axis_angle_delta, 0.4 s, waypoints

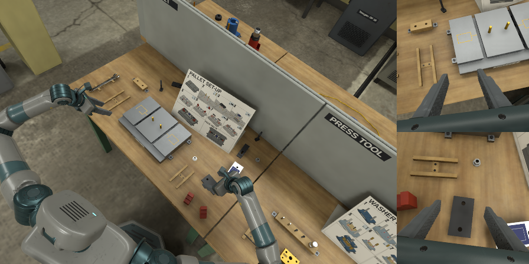R 533 -275 72, 22 46 -86, 91 -42 0, 90. L 581 353 195, 49 -22 -84, -41 -91 0, 60. Base. Camera 86 -272 1239, 49 13 -86, 42 -90 10

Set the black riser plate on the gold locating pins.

right position: 0.2 -0.4 -2.5; rotation: -0.88 0.45 0.13 0.9
left position: -2.7 6.2 -1.1; rotation: 0.11 0.59 -0.80 1.0
base: 0.0 0.0 0.0
